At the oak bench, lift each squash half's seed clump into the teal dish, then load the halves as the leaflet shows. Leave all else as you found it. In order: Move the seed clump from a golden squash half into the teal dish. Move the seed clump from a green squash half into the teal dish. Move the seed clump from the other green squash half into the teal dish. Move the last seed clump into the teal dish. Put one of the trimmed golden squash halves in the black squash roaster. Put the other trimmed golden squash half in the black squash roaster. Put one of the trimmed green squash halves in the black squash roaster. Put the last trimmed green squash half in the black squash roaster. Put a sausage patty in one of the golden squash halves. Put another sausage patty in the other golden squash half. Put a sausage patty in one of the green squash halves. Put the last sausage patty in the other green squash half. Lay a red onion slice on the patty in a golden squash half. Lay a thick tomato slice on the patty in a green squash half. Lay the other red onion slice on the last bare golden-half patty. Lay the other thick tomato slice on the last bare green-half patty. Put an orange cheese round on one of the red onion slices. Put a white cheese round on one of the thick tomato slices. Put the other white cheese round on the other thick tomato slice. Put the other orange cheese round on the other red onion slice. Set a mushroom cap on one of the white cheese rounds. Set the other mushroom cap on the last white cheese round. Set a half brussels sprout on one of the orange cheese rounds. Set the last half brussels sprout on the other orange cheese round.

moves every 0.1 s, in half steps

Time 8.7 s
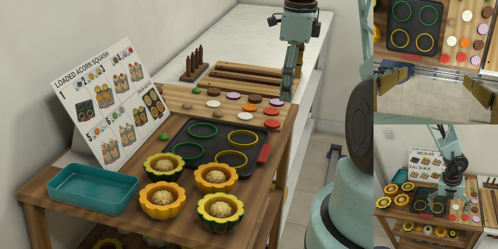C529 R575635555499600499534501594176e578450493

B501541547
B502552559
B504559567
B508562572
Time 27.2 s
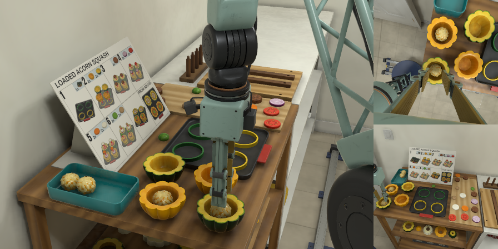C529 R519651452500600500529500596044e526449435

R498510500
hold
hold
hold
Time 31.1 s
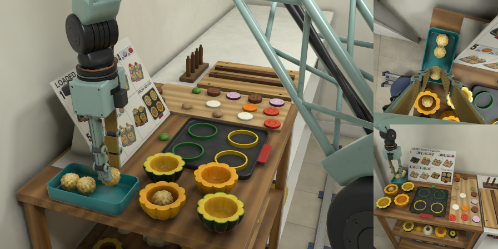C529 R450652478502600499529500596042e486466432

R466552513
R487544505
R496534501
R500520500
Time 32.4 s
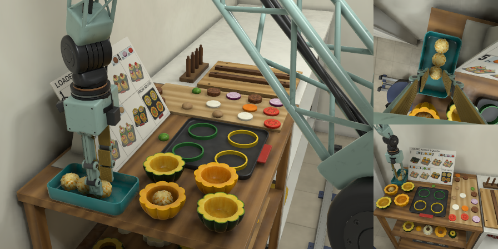C529 R445662480500600500529500596049e481474437

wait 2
R500484500
R506468499500500500495
R527458490
R554460477
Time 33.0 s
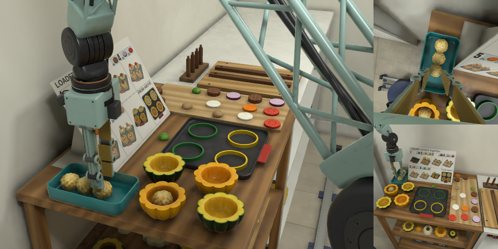C529 R447657479500600500529500596044e483469435

R577464466
R593468461
R597474460
R597478460
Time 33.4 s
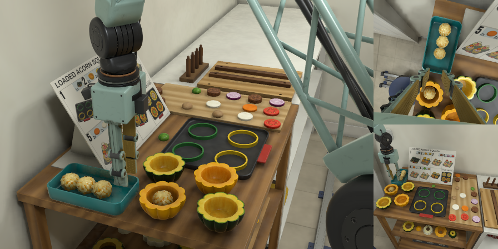C529 R465651472499600501529499596044e495459431

R591482461
R582490463
R566500472
R547512482
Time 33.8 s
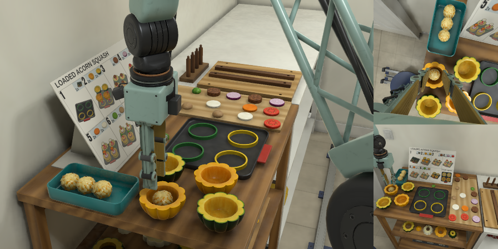C529 R482648465498600501529499596044e505453429

R523520491
R509520496
R500516498
R500510500
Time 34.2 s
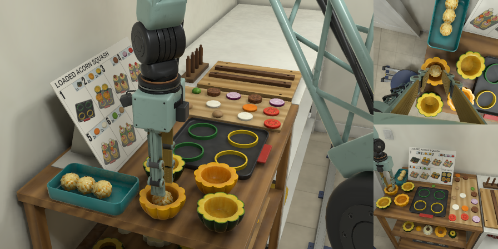C529 R485652464499600500529500596044e504455432

R500504500
hold
hold
R500514500
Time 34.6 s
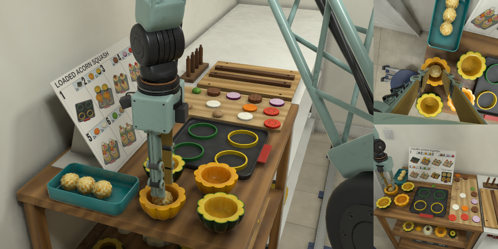C529 R485652464500600500529500596044e504455432

R500528498
R500530500
R500520500
R500510500
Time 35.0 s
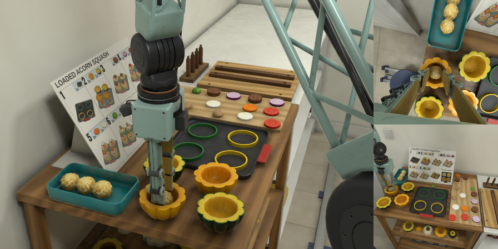C529 R485657464500600500529500596044e502459436

R500506500
R500504500
hold
R500502500
hold
R500500500500500500494
hold
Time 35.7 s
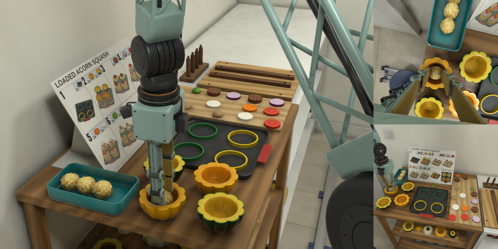C529 R485658463500600500529500596044e501460436

hold
hold
hold
hold
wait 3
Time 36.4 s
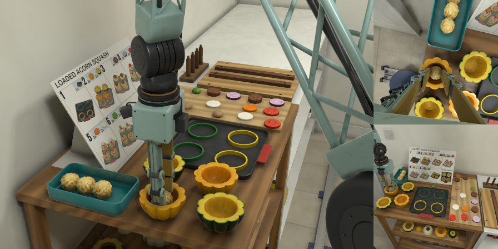C529 R485658463500600500529500596042e501460436

hold
R500486500
R500470500
R500444500
R495428503
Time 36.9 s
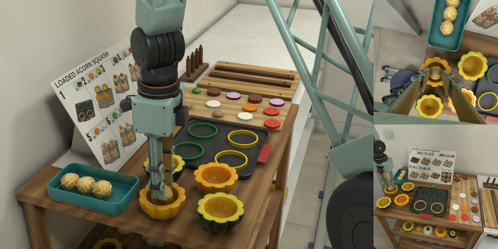C529 R485652464500600501529500596042e504455432

R475416511
R451416520
R423442534
R404476542
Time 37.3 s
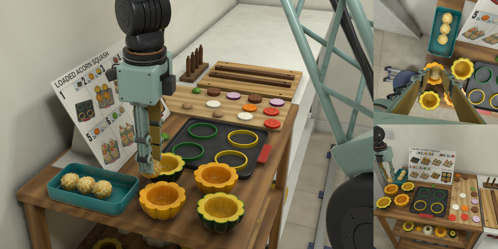C529 R476636467500600500529500596042e506447422

R402522546
R411556540
R437580527
R462592516
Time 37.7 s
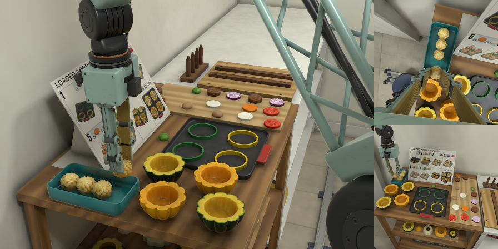C529 R459645475502600499529501596042e493458428

R482584508
R493570503
R498550500
R500536500
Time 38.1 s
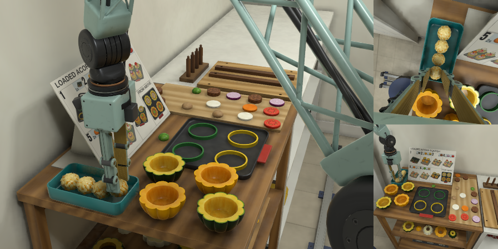C529 R456659476500600500529500596042e487468436

R500522500
R500514500
hold
hold
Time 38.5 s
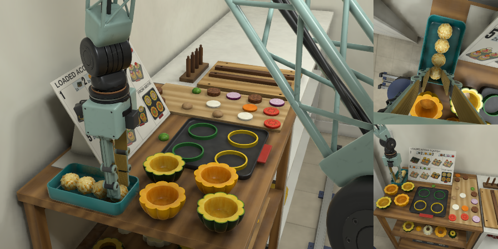C529 R456662476500600500529500596042e486470438

hold
R500500500500500500510
R500500500500500500507
hold
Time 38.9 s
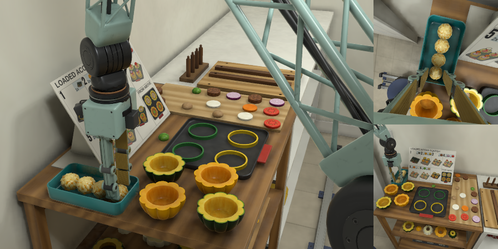C529 R456662476500600500529500596050e486470437

hold
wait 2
R500484500
R504468499500502500540
R523452489500504500540
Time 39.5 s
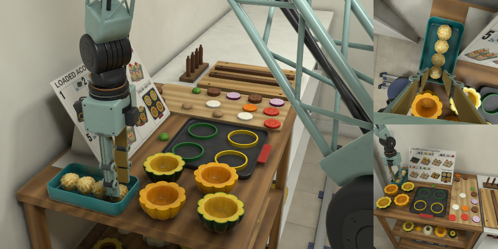C529 R456659476500600500529500596049e487468436

R548452478500508500540
R572458469500512500540
R588466462498516500540
R591478461498516498539
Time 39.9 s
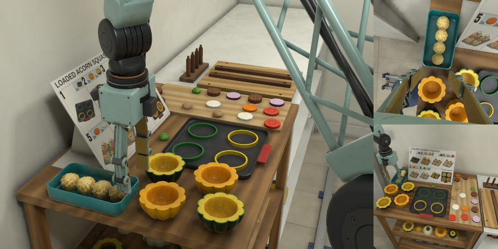C529 R470651470499600501537499593091e497458431

R584486462498514498500
R564504469497510497500
R546518479
R523524489
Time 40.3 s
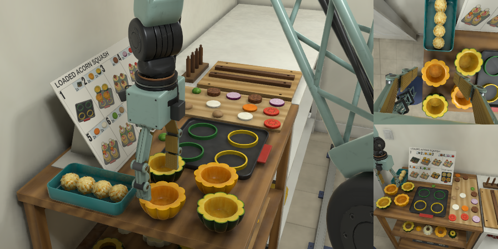C529 R484650464499600501543500590124e505454431

R509518496
hold
hold
R500500500
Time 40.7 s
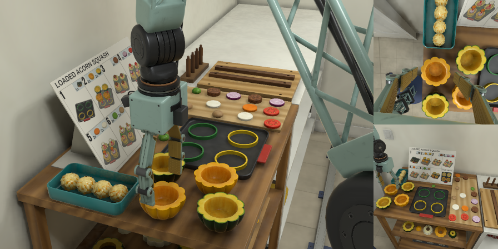C529 R485653463500600500543500590124e504456433

hold
hold
hold
R498512500
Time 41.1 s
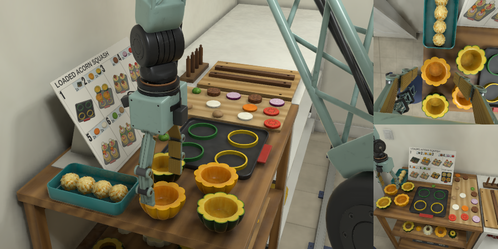C529 R485653464500600500543500590124e504456433

R498526500
R498536500
R500538500
R500530500
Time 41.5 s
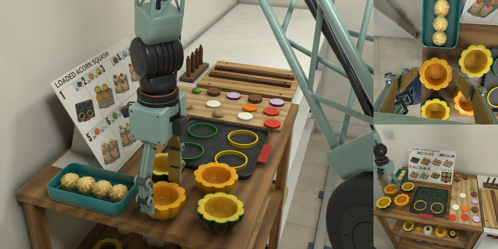C529 R484660463500600499543500590124e501461437

R500522500
R500512500
R500506500
R500504500
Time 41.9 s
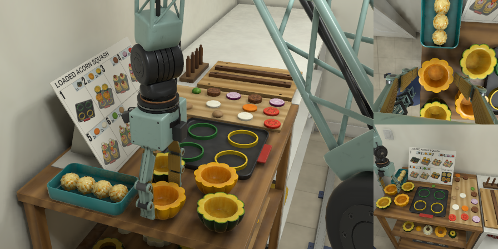C529 R484662463500600500543500590124e499463439

hold
R500500500502500500484
hold
R500500500
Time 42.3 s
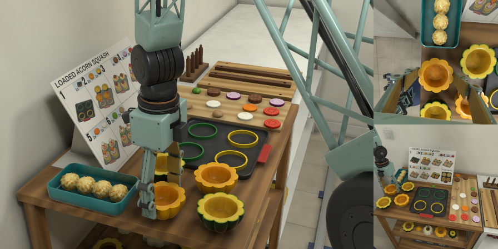C529 R484662463500600500543500590112e499463439

hold
hold
R500502500500500500495
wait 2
R502488502
R503472503
R512448509
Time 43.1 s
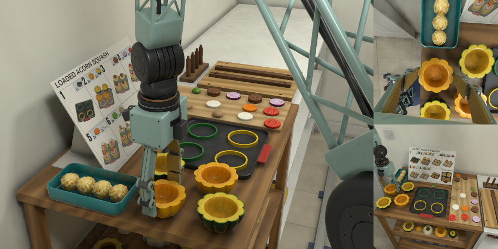C529 R485660464500600500543500590112e501461438

R523432517
R543428536
R560434554
R572448571
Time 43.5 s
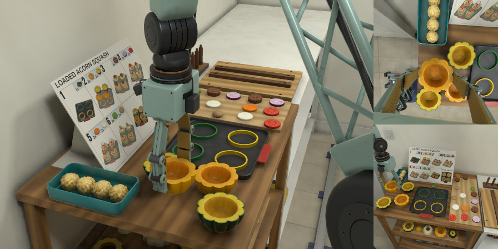C529 R493646470499600500543500590112e513452432

R577460579
R578472583
R575480586
R574484592
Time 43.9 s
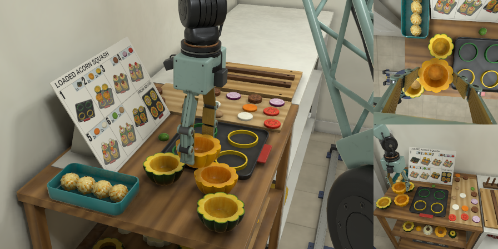C529 R508640487498600499543502590112e527450437

R571488594
R569492595
R565496596
R562500600
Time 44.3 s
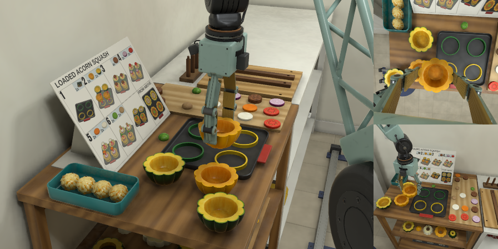C529 R522638506499600499543502590112e537454444

R559506601
R557510603
R555516604
R549524603
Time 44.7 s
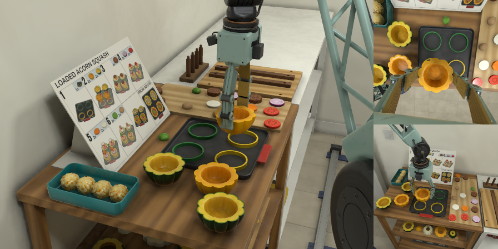C529 R534639527499600498543502590112e545463455

R543536600
R534552587
R525564571
R514566546
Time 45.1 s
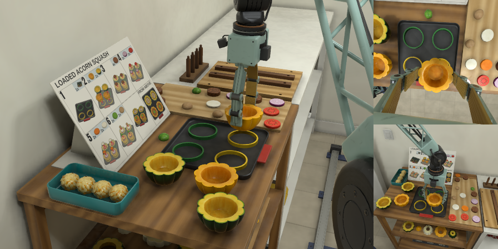C529 R542649545499600498543502590112e549477468

R507560524
R502548509
R498536502
R498522500
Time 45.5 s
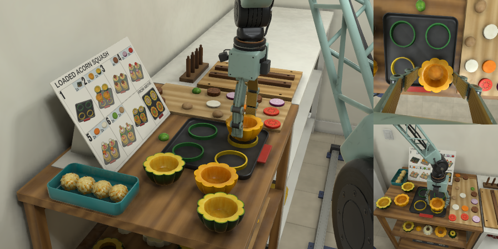C529 R543659548500600500543500590112e549484473

R498510500
hold
hold
R500500500
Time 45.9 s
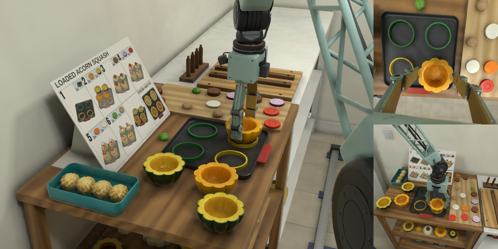C529 R543661548500600500543500590112e549485473

hold
hold
hold
R500500500500500500513
hold
